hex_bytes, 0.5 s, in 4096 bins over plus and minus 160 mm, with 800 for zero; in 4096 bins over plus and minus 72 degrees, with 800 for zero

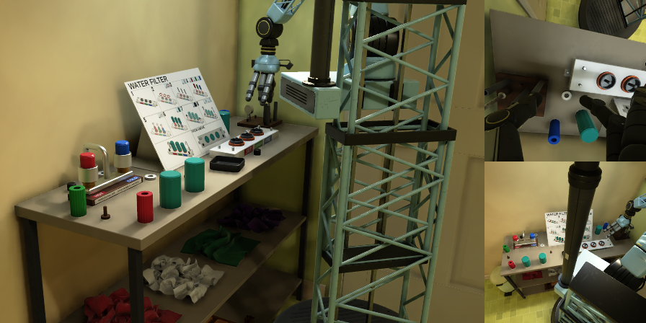R 105 407 2118, -2 100 -6, -34 -7 -94, 68, tips 0 -54 176, 30 122 159, 0 37 178, -30 125 157. Camera 1400, 1 30 95, 100 -3 0

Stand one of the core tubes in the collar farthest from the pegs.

79F5397EA7E47D49F0B868008D08018008008008007EE801800800800
